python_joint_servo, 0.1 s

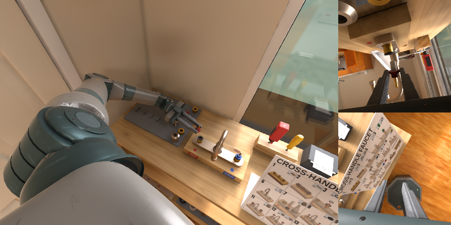R joints 103 58 -95 130 -81 90 -54, 463 -276 407, 0 0 -100, -82 -58 0, 40. L joints 38 61 -75 74 -13 60 -130, 539 312 152, 19 -95 -25, 98 16 10, 28. Torso joints 872. Base. Head 47 48. Camera 109 59 815, 45 49 -75, 73 -68 0
right.servo_j([1.795, 1.012, -1.659, 2.263, -1.421, 1.570, -0.939])
right.gripper.move(0.040)
left.servo_j([0.665, 1.057, -1.309, 1.289, -0.228, 1.054, -2.269])
left.gripper.move(0.028)
torso.move(0.872)
base.move(0.000, 0.000, 0.000)
head.move(0.825, 0.840)

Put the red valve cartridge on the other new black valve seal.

left.servo_j([0.599, 1.027, -1.280, 1.289, -0.125, 1.031, -2.247])
left.gripper.move(0.018)
